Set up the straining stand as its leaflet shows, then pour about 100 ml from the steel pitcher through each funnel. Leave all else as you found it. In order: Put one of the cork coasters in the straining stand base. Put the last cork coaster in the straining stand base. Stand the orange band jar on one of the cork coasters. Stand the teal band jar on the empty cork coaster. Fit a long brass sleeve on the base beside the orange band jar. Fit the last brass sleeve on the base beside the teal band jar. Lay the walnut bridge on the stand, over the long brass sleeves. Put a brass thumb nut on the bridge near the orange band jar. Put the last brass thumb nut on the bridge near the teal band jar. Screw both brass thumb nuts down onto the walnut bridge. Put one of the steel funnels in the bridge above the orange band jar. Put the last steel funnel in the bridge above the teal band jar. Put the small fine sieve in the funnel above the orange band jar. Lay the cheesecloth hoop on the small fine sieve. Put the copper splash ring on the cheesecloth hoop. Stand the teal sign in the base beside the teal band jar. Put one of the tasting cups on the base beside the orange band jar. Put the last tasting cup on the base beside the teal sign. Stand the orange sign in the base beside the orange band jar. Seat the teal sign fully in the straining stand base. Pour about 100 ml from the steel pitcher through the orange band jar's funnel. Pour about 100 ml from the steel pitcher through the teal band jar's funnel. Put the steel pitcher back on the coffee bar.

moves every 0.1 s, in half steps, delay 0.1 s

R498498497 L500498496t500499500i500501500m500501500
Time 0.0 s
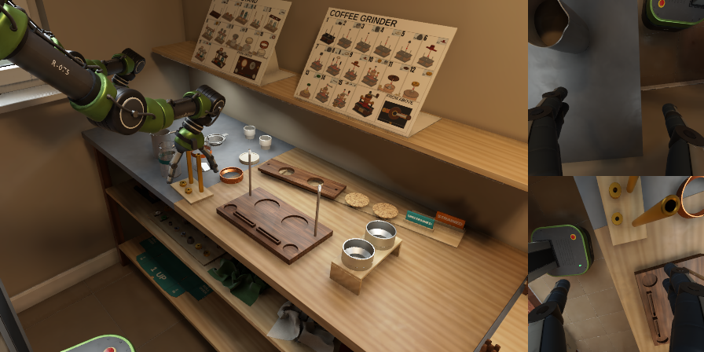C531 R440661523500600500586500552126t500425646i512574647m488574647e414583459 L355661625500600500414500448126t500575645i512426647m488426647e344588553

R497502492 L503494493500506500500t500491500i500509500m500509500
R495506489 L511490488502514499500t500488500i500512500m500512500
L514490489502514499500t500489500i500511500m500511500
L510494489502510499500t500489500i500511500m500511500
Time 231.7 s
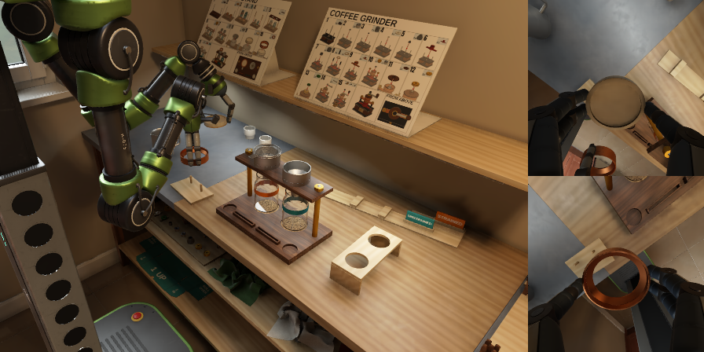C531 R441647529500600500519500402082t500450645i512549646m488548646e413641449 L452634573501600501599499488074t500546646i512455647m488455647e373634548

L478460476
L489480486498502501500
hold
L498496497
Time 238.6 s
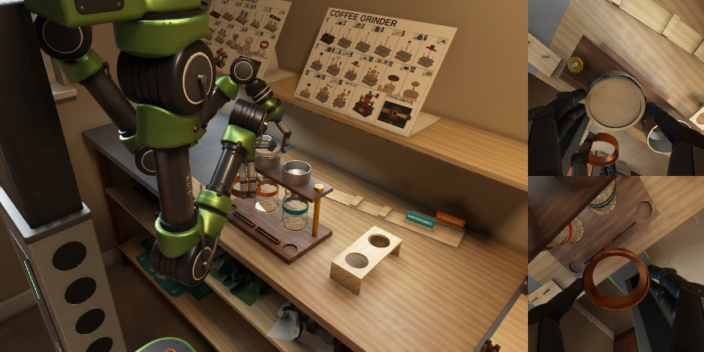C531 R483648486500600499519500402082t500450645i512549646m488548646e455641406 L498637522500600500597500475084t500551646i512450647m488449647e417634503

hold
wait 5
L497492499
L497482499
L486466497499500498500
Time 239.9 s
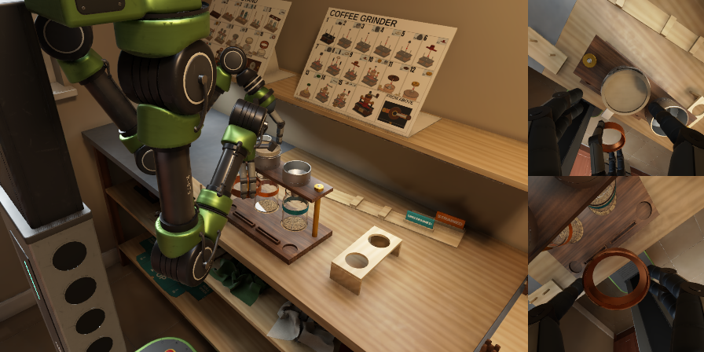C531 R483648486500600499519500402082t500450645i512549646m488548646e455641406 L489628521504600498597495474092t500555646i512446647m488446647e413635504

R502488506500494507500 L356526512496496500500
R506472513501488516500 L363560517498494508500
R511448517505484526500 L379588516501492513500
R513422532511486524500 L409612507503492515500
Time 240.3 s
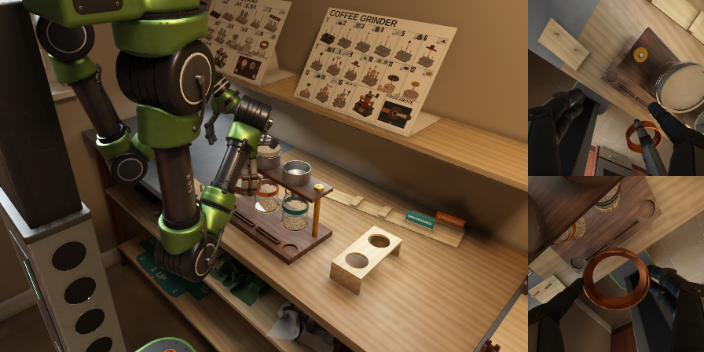C531 R484643488491600500524502403082t500450645i512549646m488548646e458641413 L465636524502600496597497478092t500555646i512446647m488446647e393640498

R516402558513496513500 L443626489506492513500
R519400588511508495500 L479622468505494508500
R522414615507518481500 L507600452506496501500
R523446621499520477500 L519570452504498495500
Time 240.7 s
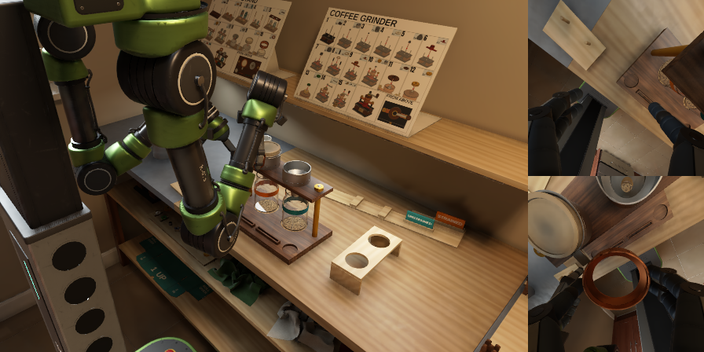C531 R487629499488599506524509403082t500450645i512549646m488548646e467640426 L459655521497600498598503481092t500555646i512446647m488446647e379641490

R523484613490514480500 L511546462503500493500
R523508590484506486500 L501526476501500494500
R519514562486500493500 L496512486
R513508535492498498500
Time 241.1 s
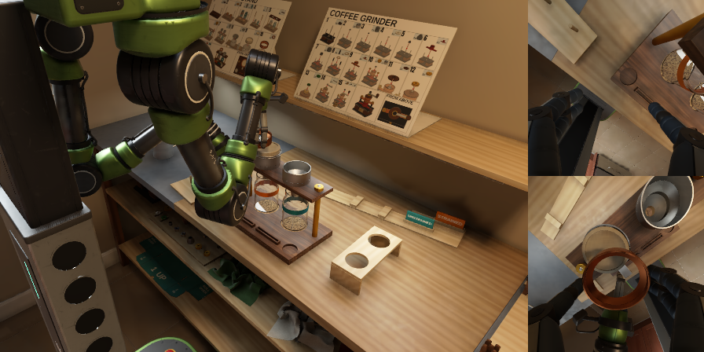C531 R491626519499600499517499402082t500450645i512549646m488548646e472633447 L460663515500600500598500482092t500555646i512446647m488446647e370641486

R507504515497498499500
hold
hold
hold
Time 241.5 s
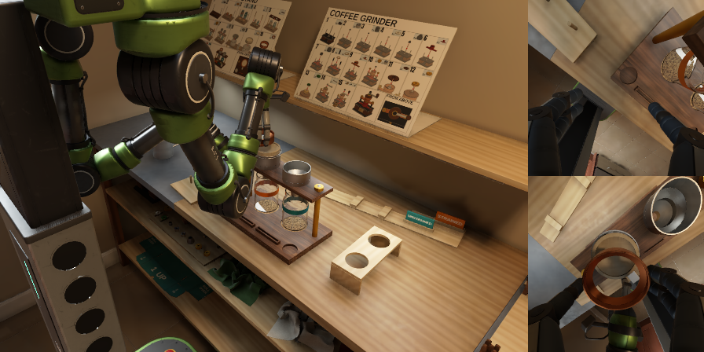C531 R492627521500600498518498402082t500450645i512549646m488548646e473632449 L460663515500600500598500482092t500555646i512446647m488446647e370641486

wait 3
R500500496 L502500499
hold
L501498497
R501498497
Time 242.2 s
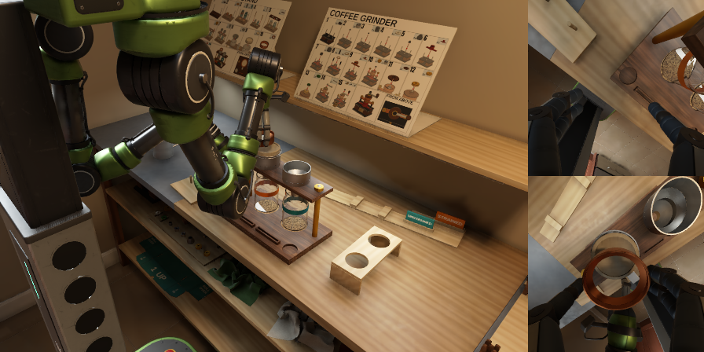C531 R492627521500600498518498402082t500450645i512549646m488548646e473632449 L461663515500600500598500482092t500555646i512446647m488446647e370641486

hold
hold
R506502498 L499500498
R514508500
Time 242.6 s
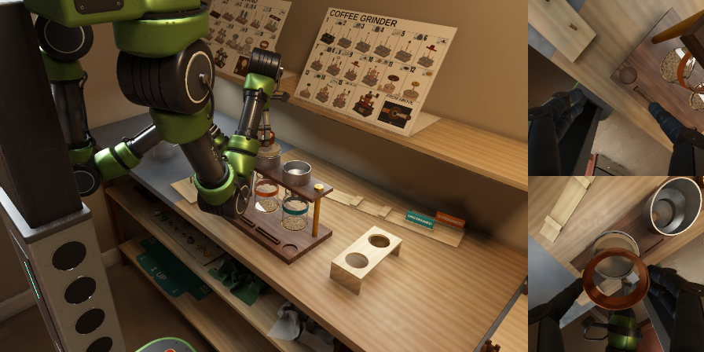C531 R493627521500600498518498402082t500450645i512549646m488548646e473632449 L461663515500600500598500482092t500555646i512446647m488446647e370641486

R525516503
R531520504502500499500
R524522501
R513522499
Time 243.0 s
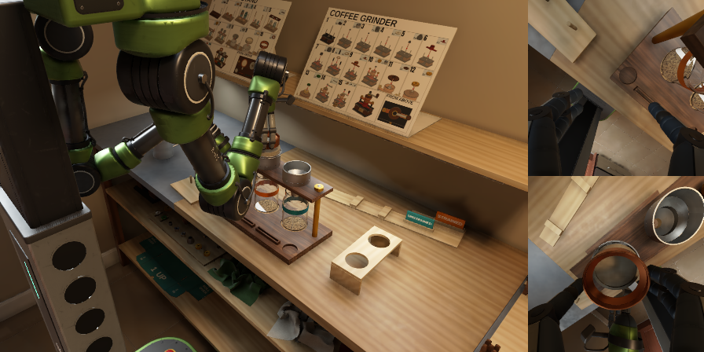C531 R497630522500600498518498402082t500450645i512549646m488548646e474632448 L461663515500600500598500482092t500555646i512446647m488446647e370641486

R503520498
R499514498
R499508498
hold
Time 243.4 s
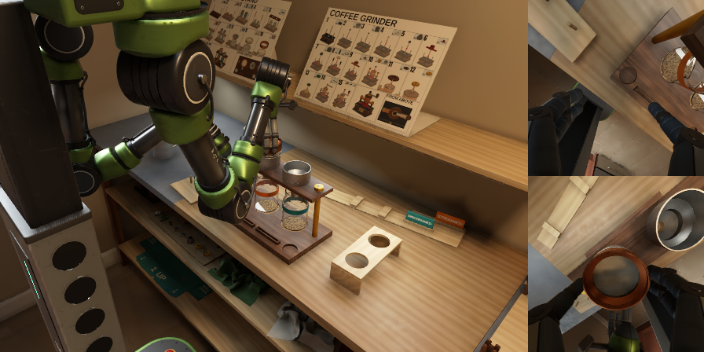C531 R498633522500600498518498402082t500450645i512549646m488548646e473633446 L461663515500600500598500482092t500555646i512446647m488446647e370641486

hold
hold
Rt500506500i500495500m500495500 L501494497506500494500
Rt500502500i500498500m500498500 L501486497511500488500
Rt500499500i500501500m500501500 L500474496523500476500
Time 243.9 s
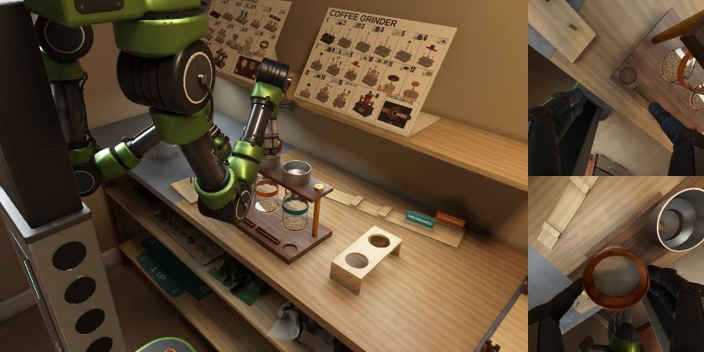C531 R498634522500600498518498402082t500450645i512549646m488548646e473633446 L461663515502600502598499482092t500555646i512446647m488446647e369641486

Rt500498500i500502500m500502500 L497464495530500469500
Rt500497500i500504500m500504500 L492464495530500469500
R497496499t500496500i500505500m500505500 L492470495523500473500
R499488498t500493500i500507500m500507500 L495482496514500484500
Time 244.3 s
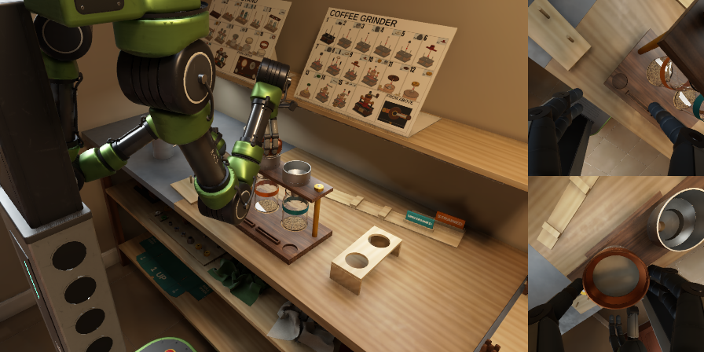C531 R498634522500600498518498402088t500447645i512552646m488551646e473633446 L461657515518597517597486481092t500555646i512446647m488446647e357638483

R502480499t500495500i500505500
R518468495503502498500
R541464490506504494500 L499498498
R573470481508506490500
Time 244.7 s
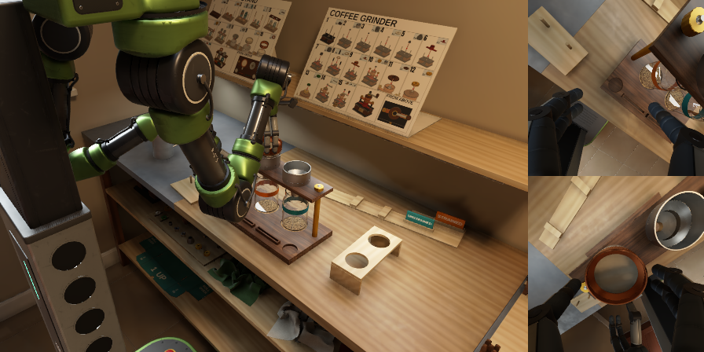C531 R500630522501600499518499402099t500442645i512557646m488557646e475632448 L461656515523595521596482480092t500555646i512446647m488446647e354637483

R603484471510506486500
R624498463511508484500
R632510457511508481500
R633518452510510479500
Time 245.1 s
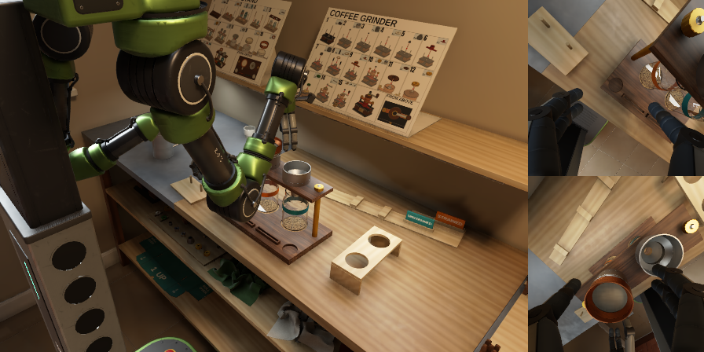C531 R518627517508600505514504401099t500442645i512557646m488557646e481632444 L460656515523595521596482480092t500555646i512446647m488446647e354637483

R632526446510510479500
R626534440509512477500
R622542438509512477500
R617544438509512477500
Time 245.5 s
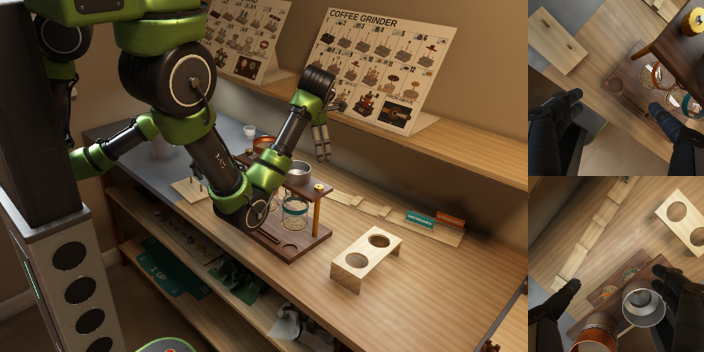C531 R541632509521597510508509401099t500442645i512557646m488557646e484634436 L461656515522595521596482480092t500555646i512446647m488446647e354637483

R611544440510512479500
R598538449510510482500
R582532457509508485500
R560520471507506488500
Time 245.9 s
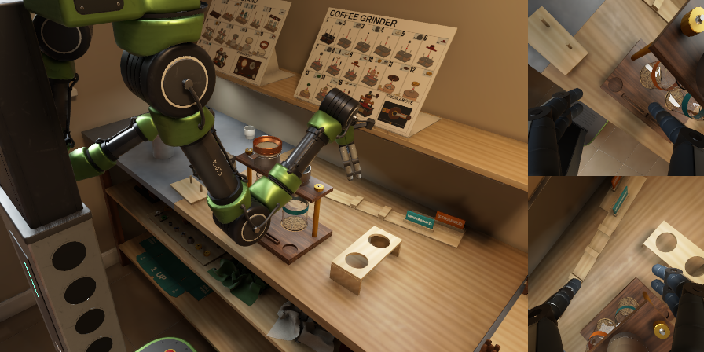C531 R559639500531594514503513401099t500442645i512557646m488557646e484635431 L461656515522595521596482480092t500555646i512446647m488446647e354637483

R539512479506504491500
R520504490
hold
hold
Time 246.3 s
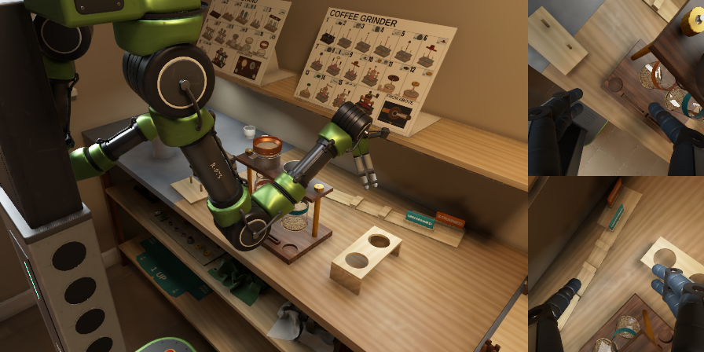C531 R568642496537591517502517402099t500442645i512557646m488557646e484636428 L461656515522595521596482480092t500555646i512446647m488446647e354637483

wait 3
R497498499
R496496500
hold
hold
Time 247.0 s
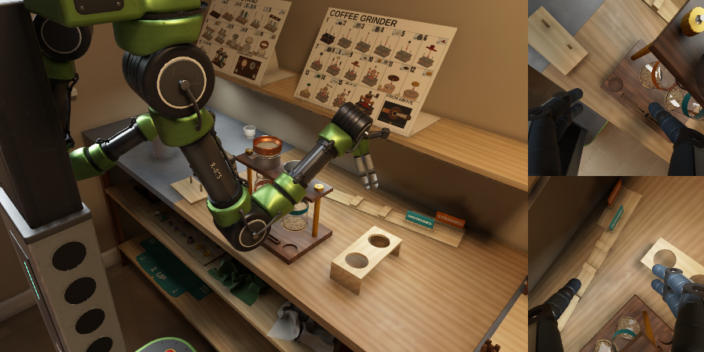C531 R568642496537591517502517401099t500442645i512557646m488557646e484636428 L461656515522595521596482480092t500555646i512446647m488446647e354637483

hold
R499500498 L499500498
R499508498e501508502 L499508498e503510501
R499524498e501524502 L499524498e503526501
R497542499e500542500 L497542499e500542500
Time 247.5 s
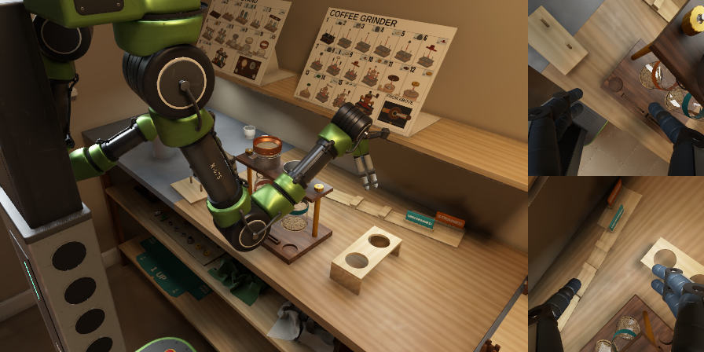C531 R568644496537591517502517401099t500442645i512557646m488557646e484637428 L461657514522595521596482480092t500555646i512446647m488446647e354639483

R497556499e497552499 L498558501e499550498
R497562499e496554498 L498564501e496552498
R499558498e497552499 L499560498e497552499
R499552498e500552500 L498554497e500552500
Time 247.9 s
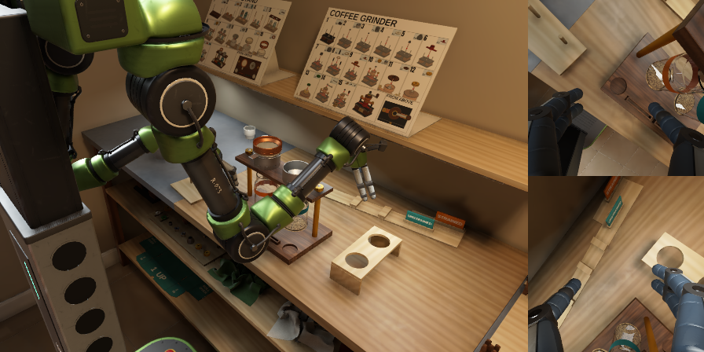C531 R567654496537591516502517401099t500442645i512557646m488557646e483646428 L461668515522595521596482480092t500555646i512446647m488446647e354647482

R499548498e501552502 L499550498e503552501
R499542498e505550504 L499542498e506554501
R500526500e506538506 L497526499e508544502
L497510499
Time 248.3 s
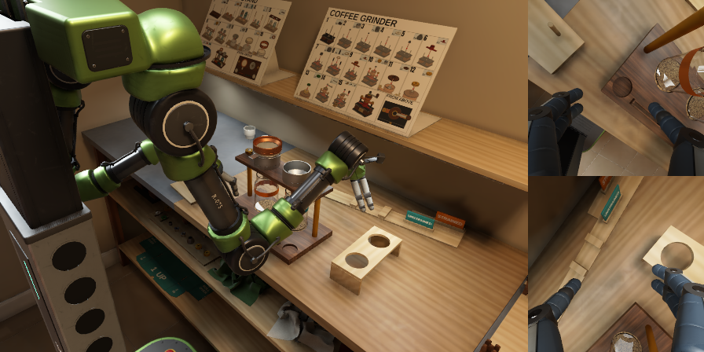C531 R568662496537591516502517401099t500442645i512557646m488557646e484655428 L461676515522595521596482480092t500555646i512446647m488446647e354656482

hold
hold
R496500498 L499500498
hold
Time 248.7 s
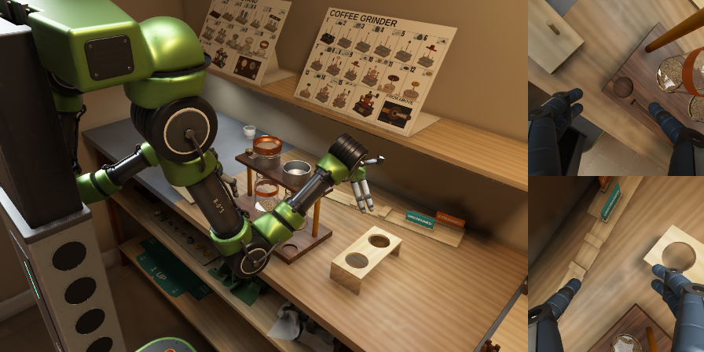C531 R568662496537591517502517401099t500442645i512557646m488557646e484656428 L461676515522595521596482480092t500555646i512446647m488446647e354657483

Rt500502500i500498500m500498500
R507502500500504500500t500511500i500490500m500489500
R517506501499510498500t500513500i500488500m500487500
R538512504501520497500t500513500i500488500m500488500
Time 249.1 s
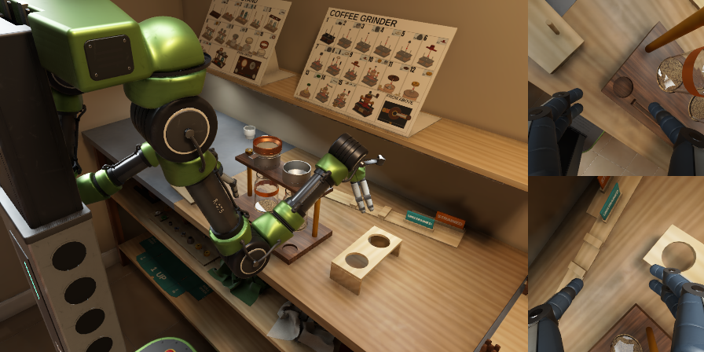C531 R569662496538591516499517401082t500450645i512550646m488549646e484656429 L461676515522595521596482480092t500555646i512446647m488446647e354657483

R562520508501530494500t500512500i500488500m500488500
R592528510505544492500t500512500i500488500m500488500
R616536513505554490500t500512500i500488500m500488500
R629542512507560488500t500512500i500488500m500488500
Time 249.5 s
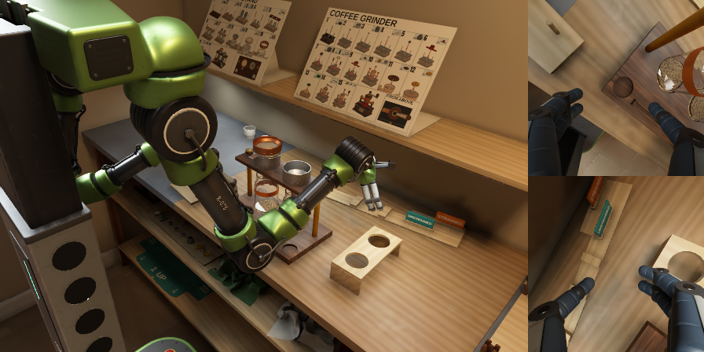C531 R583667498543590507477519404054t500465645i512536646m488535646e489653432 L461676515522595521596482480092t500555646i512446647m488446647e354657483

R634548511507562486500t500512500i500488500m500488500
R622548509508556483500t500510500i500488500m500488500
R605542508507548481500t500505499i500496499m500496499
R578532507506536484500t500501500i500499500m500499500
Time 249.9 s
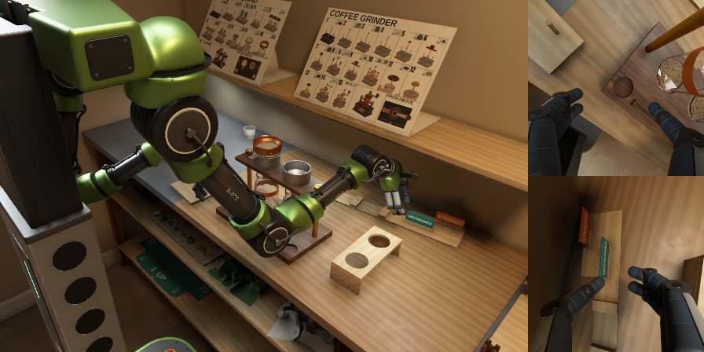C531 R605676500550586495448525418029t500477645i512523646m488522646e498647439 L461676515522595521596482480092t500555646i512446647m488446647e354657483

R554520503504524488500t500504499i500497499m500497499
R530512502503514493500t500516495i500487497m500487497
Rt500501501i500497501m500498501
R503500501501502497500t500507498i500494499m500495499
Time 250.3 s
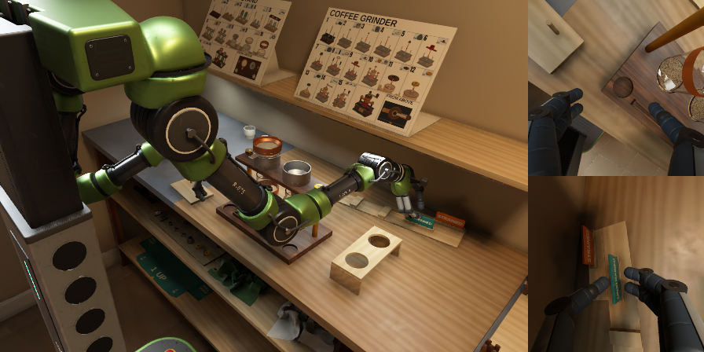C531 R613679500554584491441530425013t500486643i512516645m488516645e502644442 L461676515522595521596482480092t500555646i512446647m488446647e354657483

R499498498t500493503i500504502m500504502
Ri500503501m500503501
Rt500494502
hold
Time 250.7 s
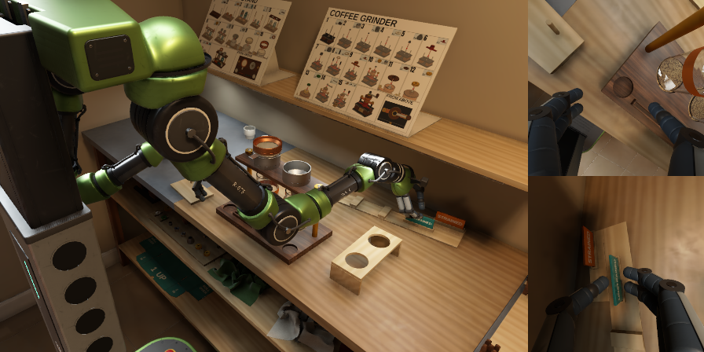C531 R613679500554583490441530425021t500481645i512519647m488519646e502644442 L461676515522595521596482480092t500555646i512446647m488446647e354657483

R500498500
R504500502496500505500
R509502506492500510500
R515506512485500517500
R516514514481500519500
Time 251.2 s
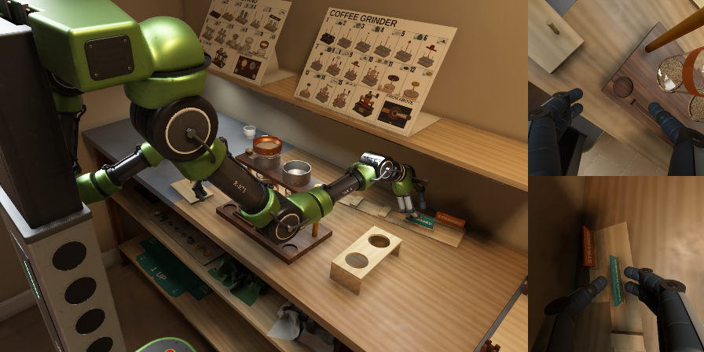C531 R614679501551585488440526424024t500479646i512520647m488519647e505641445 L461676515522595521596482480092t500555646i512446647m488446647e354657483

R511524510484500515500
R503534505
R498532501498500504500
R497524499
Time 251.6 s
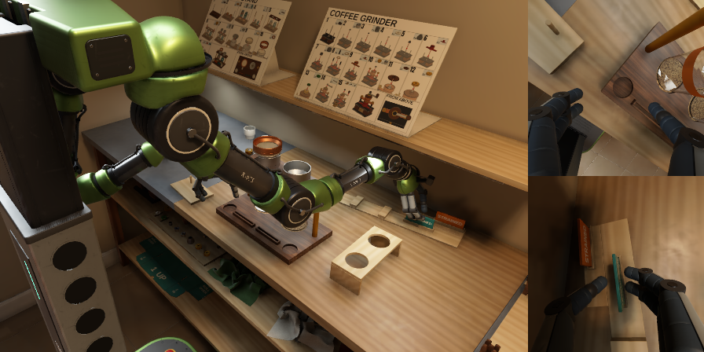C531 R616684502544587480438514423024t500479646i512520647m488519647e510635449 L461676515522595521596482480092t500555646i512446647m488446647e354657483

R499512498
hold
hold
hold
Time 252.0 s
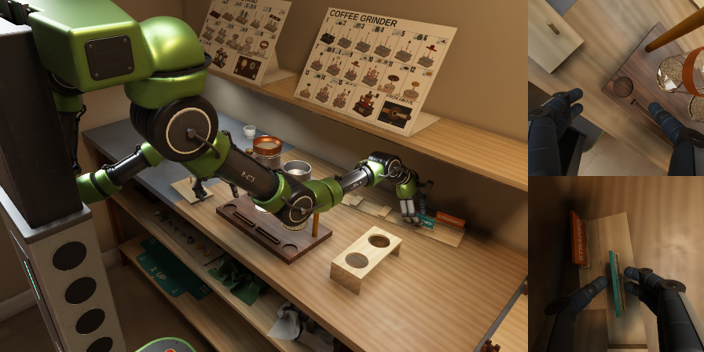C531 R616687502544588481438514423024t500479646i512520647m488519647e510635449 L461676515522595521596482480092t500555646i512446647m488446647e354657483

Rt500502500i500498500m500498500 Lt500498500
Rt500506500i500495500m500495500 Lt500490500i500509500m500509500
Ri500495500 Lt500488500i500511500m500511500
R497498499t500506500i500495500m500495500 Lt500490500i500511500m500511500
Rt500506500i500495500m500495500 Li500504500m500504500
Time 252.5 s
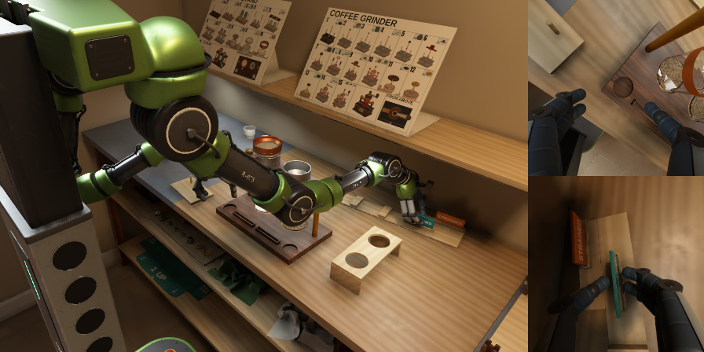C531 R616687502544588481438514423014t500484646i512516647m488515647e510635449 L461676515522595521596482480074t500545646i512455647m488454647e354657483

Rt500506500i500495500m500495500 Lt500499500i500500499m500500499
Rt500506500i500495500m500495500 Lt500490499i500507499m500507499
Rt500506500i500495500m500495500 Lt500499500i500501500m500501500
Rt500501500i500495500m500499500 Li500501500m500502500
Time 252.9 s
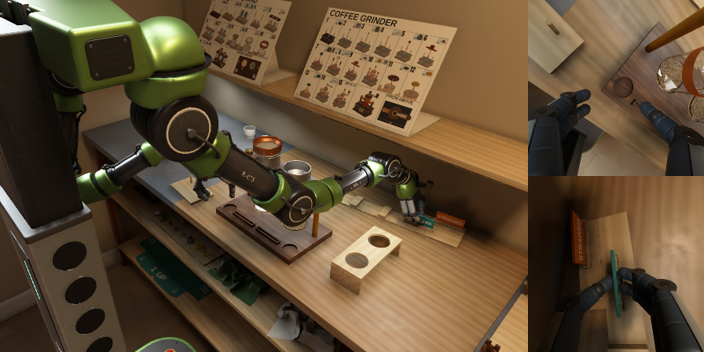C531 R616687502544588481438514423003t500491646i512510647m488511647e510635449 L461676515522595521596482480061t500538645i512460646m488459646e354657483

Rt500504498i500498499m500497498
Rt500515492i500489495m500487495
Rt500526484i500481490m500479490
Rt500530480i500477487m500475487
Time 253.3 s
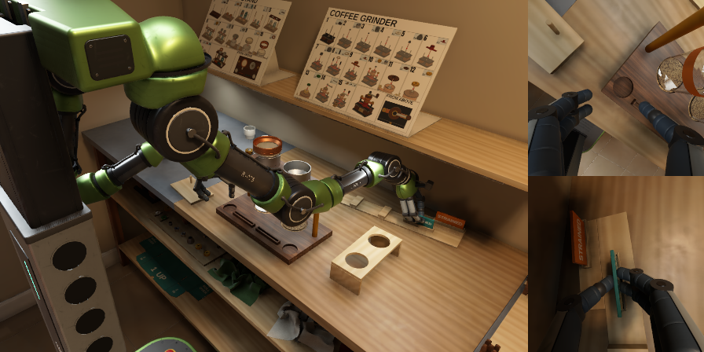C531 R616687502544588481438514423001t500492646i512509647m488510647e510635449 L461676515522595521596482480064t500541646i512459647m488460647e354657483

R499488498t500528481i500476487 L500500507503500501500
R499476498t500527482 L505500518506500501500
R495464489t500527483 L505502544516504506500
R490458473503498498500 L502504570526508511500
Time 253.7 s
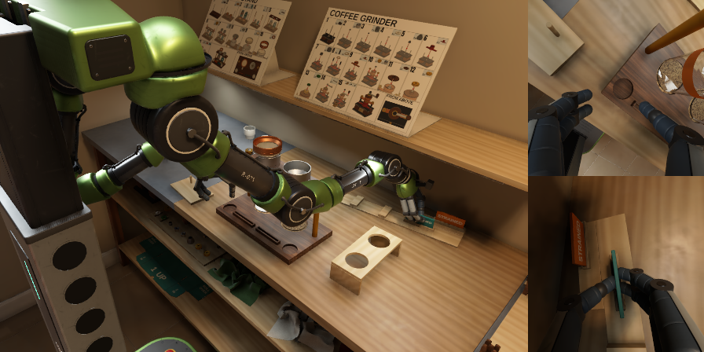C531 R616685502544588481438514423000t500494644i512509647m488509647e510635449 L461676517522595523596483480065t500541646i512459646m488460646e356658483

R474460441505498497500 L491504601539512520500
R456466407507498496500 L478504624547514524500
R436464387 L481502641546512520500
R420454380 L496500648538506511500
